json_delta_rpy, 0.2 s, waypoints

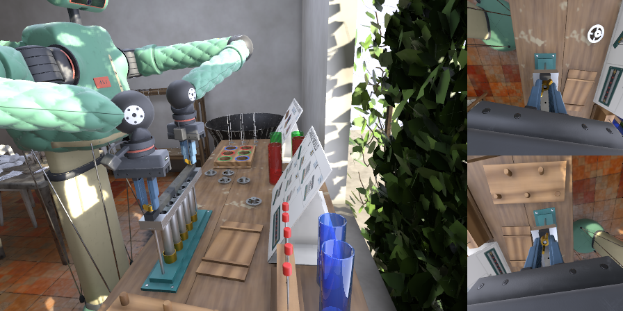R 587 -483 218, 1 0 -100, -98 -18 0, 15. L 554 -192 217, 0 0 -100, 99 -13 0, 15. Camera 946 -962 510, -28 90 -32, 96 27 -7

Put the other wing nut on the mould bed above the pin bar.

{"right": {"position": {"x": -0.8, "y": -0.1, "z": -1.7}, "rotation": {"roll": 0.5, "pitch": 0.1, "yaw": -20.9}, "grip": 0.07}, "left": {"position": {"x": 1.6, "y": 0.0, "z": -1.3}, "rotation": {"roll": -0.3, "pitch": 0.1, "yaw": -16.5}, "grip": 0.07}}
